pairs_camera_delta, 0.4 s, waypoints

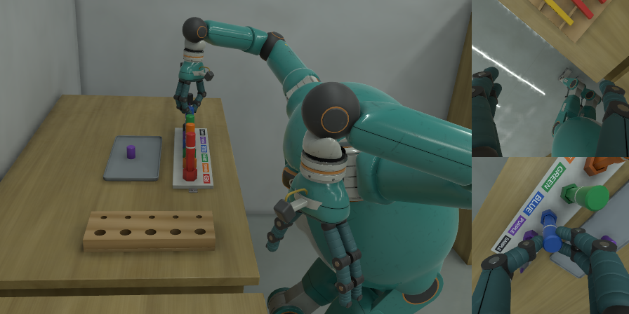R -137 -146 1573, -9 93 37, -65 23 -73, 14, tips 0 -16 144, 12 15 147, -12 15 146. L 105 156 745, -5 91 41, -65 -34 68, 126, tips 0 75 145, 12 -74 147, -12 -74 147. Base. Camera 653, 5 -91 -40

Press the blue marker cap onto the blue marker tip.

R: position x=-1 y=+14 z=+7 rotation rx=+0.0 ry=+0.6 rz=+0.0 grip=-13 thumb thumb_x=+0 thumb_y=+21 thumb_z=-11 index index_x=+0 index_y=-19 index_z=-8 middle middle_x=+0 middle_y=-17 middle_z=-7 | L: position x=-2 y=+0 z=+0 rotation rx=+0.0 ry=+0.0 rz=-0.1 | base forward=+0 left=+0 turn_left=+0.0
